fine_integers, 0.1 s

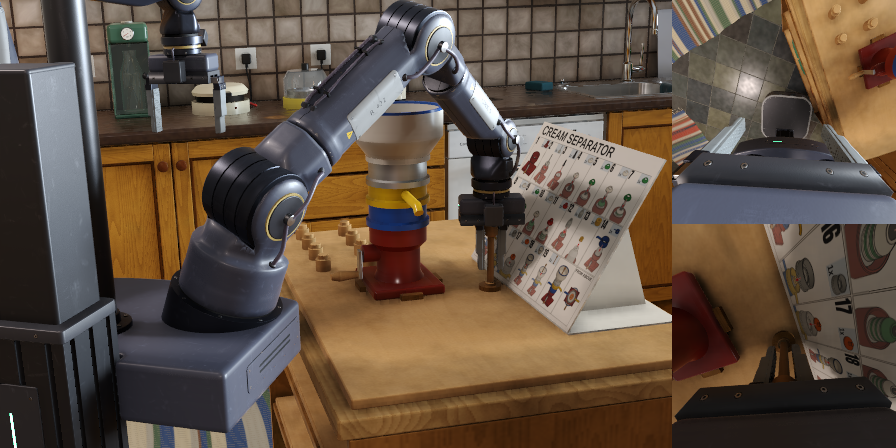R 520 -451 846, 0 0 -100, 26 -97 0, 22. L 374 50 1107, 0 0 -100, 0 -100 0, 110. Base. Camera -998 -660 1328, 92 30 -26, 30 -95 -4
51975,-45100,84582,-31137,-4115,33,2212,37386,4986,110696,-31402,-2,32,11000,0,0,0

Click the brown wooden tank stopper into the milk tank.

52037,-45095,85954,-31133,-4115,34,0,37386,4990,110699,-31395,-2,11,11000,12,13,0
